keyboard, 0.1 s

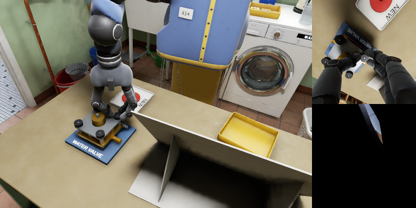R -110 457 477, 0 100 0, 99 0 11, 13, tips 0 -19 177, 15 13 176, -15 19 178. Camera 552, 2 66 75, 100 -3 0

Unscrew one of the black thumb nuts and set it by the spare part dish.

> s1 q10 x13
